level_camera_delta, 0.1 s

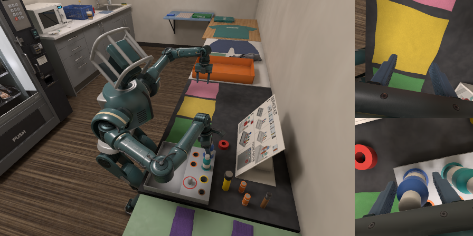R 160 781 673, 25 97 -5, -24 2 -97, 66. L 164 654 1181, -1 100 -1, 97 0 -23, 60. Base. Camera 863, -1 64 77, 100 2 0

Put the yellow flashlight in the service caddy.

R499495501 L500500500 B500500500
